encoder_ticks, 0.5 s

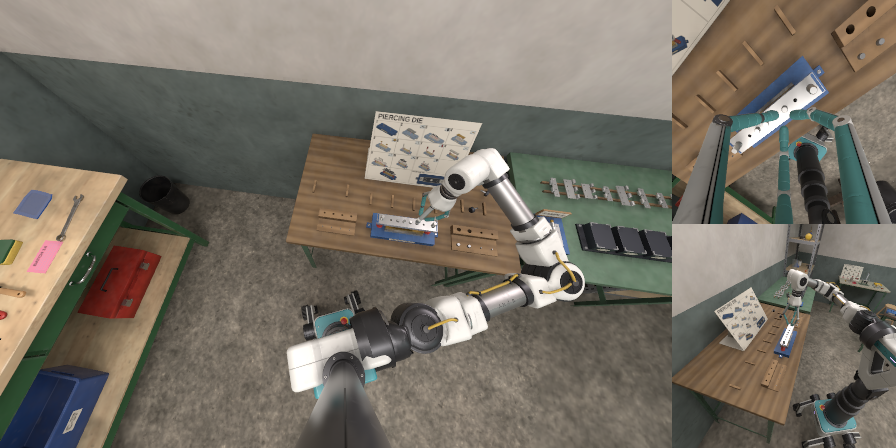R joints 101 92 -75 113 -82 106 26, 380 -429 154, 3 3 -100, -100 7 -2, 20, tips 0 -16 200, 14 8 200, -14 8 200. Torso joints 260. Base. Camera 133 -26 939, 36 -9 -93, -26 -97 -1
3197,3099,1193,3336,1115,3249,2345,20,0,-16,200,14,8,200,-14,8,200,260,0,0,2048

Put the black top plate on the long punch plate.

3194,3106,1190,3329,1116,3244,2332,20,0,-16,200,14,8,200,-14,8,200,260,-7,-28,2056
